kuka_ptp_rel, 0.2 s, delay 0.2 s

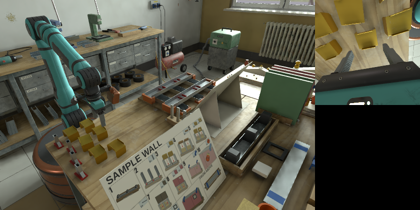R joints 23 -14 124 0 70 -86, 460 -166 100, 1 0 -100, -89 45 0, 80. Base. Camera 1058 -745 664, -36 76 -53, 91 41 -4

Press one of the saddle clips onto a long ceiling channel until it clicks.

; hold
